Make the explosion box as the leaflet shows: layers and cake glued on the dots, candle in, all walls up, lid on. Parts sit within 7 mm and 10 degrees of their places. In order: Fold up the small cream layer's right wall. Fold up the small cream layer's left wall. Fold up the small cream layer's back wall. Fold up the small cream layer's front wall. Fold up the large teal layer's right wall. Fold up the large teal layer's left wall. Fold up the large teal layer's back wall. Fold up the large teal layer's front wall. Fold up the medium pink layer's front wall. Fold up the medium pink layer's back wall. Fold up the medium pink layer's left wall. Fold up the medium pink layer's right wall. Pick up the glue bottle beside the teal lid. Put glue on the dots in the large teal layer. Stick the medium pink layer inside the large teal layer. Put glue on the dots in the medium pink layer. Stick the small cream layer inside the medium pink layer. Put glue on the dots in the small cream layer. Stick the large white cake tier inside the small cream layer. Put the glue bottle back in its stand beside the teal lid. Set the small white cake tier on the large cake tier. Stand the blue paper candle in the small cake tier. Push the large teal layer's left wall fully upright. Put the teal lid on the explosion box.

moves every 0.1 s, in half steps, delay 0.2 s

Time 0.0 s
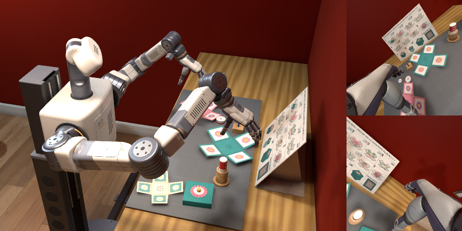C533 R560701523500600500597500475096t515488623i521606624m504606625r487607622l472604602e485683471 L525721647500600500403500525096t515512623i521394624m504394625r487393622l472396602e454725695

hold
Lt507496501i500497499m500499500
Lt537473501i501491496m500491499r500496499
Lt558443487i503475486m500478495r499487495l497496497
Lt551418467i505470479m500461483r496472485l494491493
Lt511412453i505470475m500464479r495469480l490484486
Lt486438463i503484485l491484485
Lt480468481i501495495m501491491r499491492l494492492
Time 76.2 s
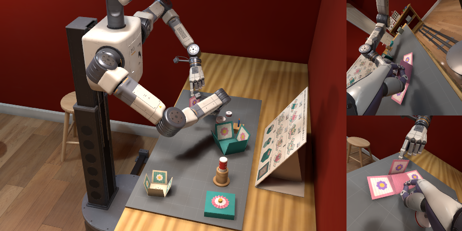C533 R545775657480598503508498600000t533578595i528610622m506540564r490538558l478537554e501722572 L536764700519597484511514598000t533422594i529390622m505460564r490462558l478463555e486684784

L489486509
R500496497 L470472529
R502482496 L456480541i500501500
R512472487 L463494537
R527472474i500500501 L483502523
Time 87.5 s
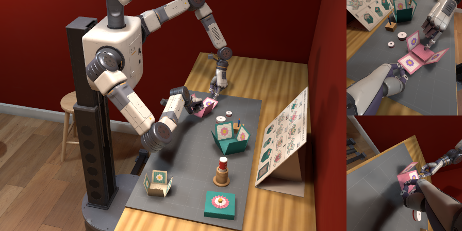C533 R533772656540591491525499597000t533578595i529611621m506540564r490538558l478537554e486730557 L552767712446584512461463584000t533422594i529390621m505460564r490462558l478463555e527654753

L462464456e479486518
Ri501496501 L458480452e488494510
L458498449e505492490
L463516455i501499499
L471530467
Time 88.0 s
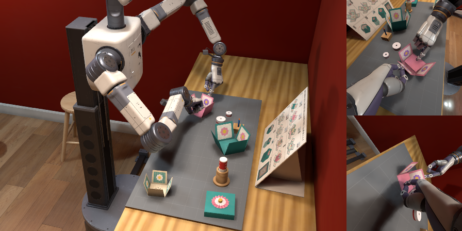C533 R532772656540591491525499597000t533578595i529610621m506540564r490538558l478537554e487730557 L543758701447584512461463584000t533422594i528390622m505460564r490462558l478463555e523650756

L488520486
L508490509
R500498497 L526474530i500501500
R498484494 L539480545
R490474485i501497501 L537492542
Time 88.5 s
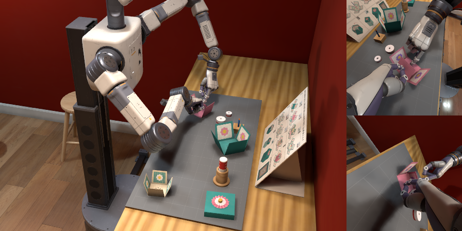C533 R532772656540591491525499597000t533578595i529610621m506540564r490538558l478537554e487730557 L540760697446584512461463584000t533422594i529389621m505460564r490462558l478463555e524650756

R478472472i499500500 L522500526
R474490470i499502499 L504500505
R484516482i499503499 L494496490
R493530495 L483496480
R501526502 L474504470e510486484
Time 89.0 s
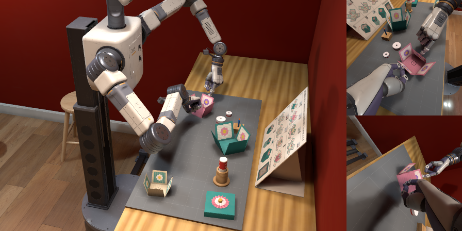C533 R528768651539591490525500597000t533578595i529608622m506540564r490538558l478537554e484729552 L545758704446583512461463584000t533422594i529391621m505460564r490462558l478463555e522651758

R503516503 L469520464e520494474
L471536467
L479544476
L488542486i500499500
L497536497
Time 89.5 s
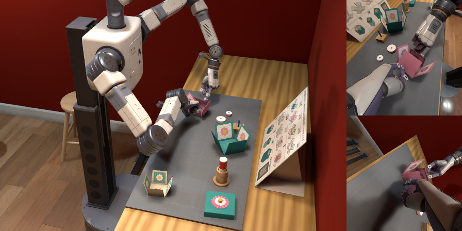C533 R528773651539591490525500597000t533578595i529609621m506540564r490538558l478537554e483730553 L539762696446583512461462584000t533422594i529391621m505460564r490462558l478463555e527652753

R500500500i500501500 L502530506
L505522509
L505512506
Li497499500
L500508503
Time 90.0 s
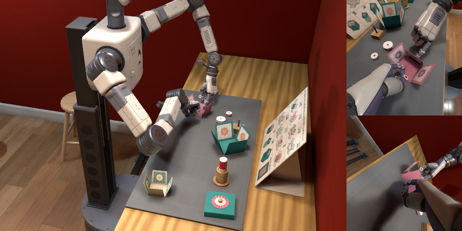C533 R528773651540591490525500597000t533578595i529610622m506540564r490538558l478537554e483730553 L539769696447584511461464585000t533422594i532391621m505460564r490462558l478463555e528657753

hold
Li496499500
Li495499500
hold
Li494499500
Li494499500
Li493499500
hold
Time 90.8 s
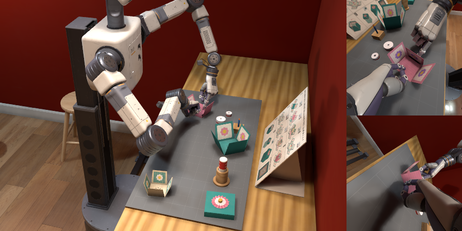C533 R528773651539591490525500597000t533578595i529610622m506540564r490538558l478537554e483730553 L539769696447584510461465585000t533422594i532390621m505460564r490462558l478463555e528658754

R503502500 Li492499499
hold
Li492500500
hold
hold
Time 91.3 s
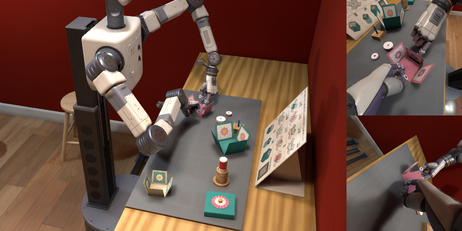C533 R528773650540591490525500597000t533578595i529610622m506540564r490538558l478537554e483730553 L539769696447584510461465585000t533422594i529389621m505460564r490462558l478463555e528658754

R504498499 L494496500
R506496498 L490480498i494501500e503468485
L495464504e493460492
R499494496 L509452513i500501500e482464507
R495470494 L521452530i505500500e473474521
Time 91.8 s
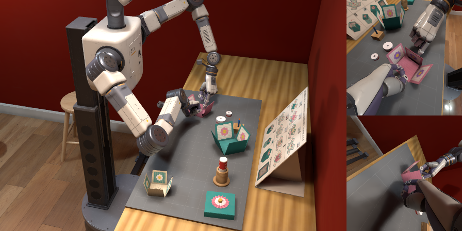C533 R529773650539591490525500597000t533578595i529610622m506540564r490538558l478537554e483729552 L538767696447584511461464585000t533422594i523390621m505460564r490462558l478463555e527653753

R495442494 L528454539i506500500e471480525
R497420497 L523454530e473480521
R500414500 L510456512e479474510
R505434509 L495464494
R514462519 L484474479
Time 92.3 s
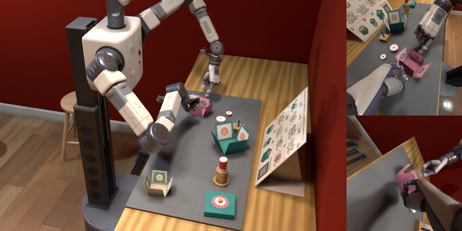C533 R528760649540591490525500597000t533578595i529610621m506540564r490538558l478537554e487724551 L542754702447584512460463584000t533422594i528391621m505460564r490462558l478463555e520647759

R523488533 L474488467
R530504540 L473504463
R522524528 L482526473
R508538509 L494538490
R490532485 L508530512
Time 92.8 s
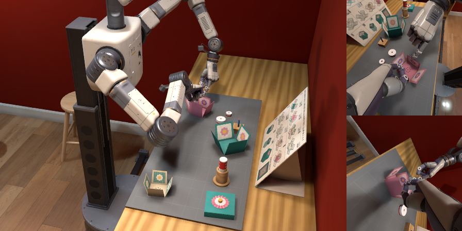C533 R533754656539591490525500597000t533578595i529610621m506540564r490538558l478537554e494723558 L537751696446584512461462584000t533422594i528391621m505460564r490462558l478463555e522644755

R478514469 L521514530
R467506459 L528506542e490516519
R467502459 L531502542e490510516
R481480472 L522480528
R494458487 L510458512
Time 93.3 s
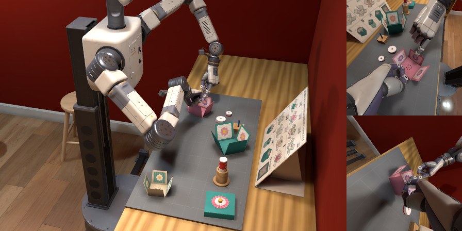C533 R529759650539591490525500597000t533578595i529610621m506540564r490538558l478537554e487724551 L541756701446584512461463584000t533422594i528391621m505460564r490462558l478463555e521649758

R497464497 L503464503
hold
hold
hold
hold
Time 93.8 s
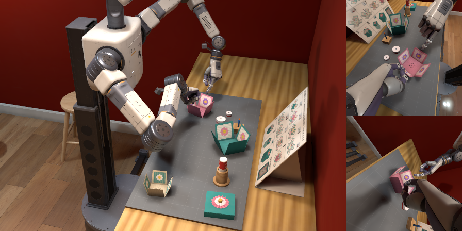C533 R527753648539591490525500597000t533578595i529610621m506540564r490538558l478537554e488722549 L543750704446584512461463584000t533422594i528391621m505460564r490462558l478463555e518646760

hold
hold
hold
L500500500
hold
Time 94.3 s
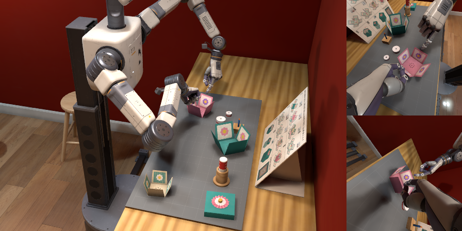C533 R527753648539591490525500597000t533578595i529610621m506540564r490538558l478537554e488722549 L544750704446583512461463584000t533422594i528391621m505460564r490462558l478463555e518646760

hold
R499480498 L500480500
R499464498 L500464500
R500470500 L499470498
R498488501
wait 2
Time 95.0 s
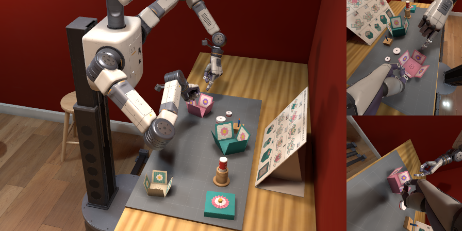C533 R527748647539591490525500597000t533578595i529610621m506540564r490538558l478537554e490720549 L543745704447584512461463584000t533422594i528391621m505460564r490462558l478463555e516644761

hold
Lt500502502
R500500500 Lt498515515i496500501m500500502r500500501
Lt493547531i491502502m501499505r500500502l501499501
Lt488573529i491504503m501497508r500499505
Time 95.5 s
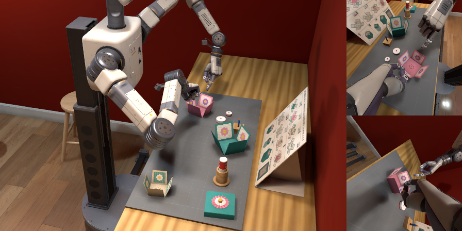C533 R527748647539591490525500597000t533578595i529610621m506540564r490538558l478537554e490720550 L543745704446584512461463584000t533423595i528391621m505460564r490462558l478463555e516644761

Lt486572514i492504502m501498507l501499504
Lt488549500i495503501m500498505
Lt493524495m500499503r500500502
Lm500499502r500499502
Li499500500l500499501
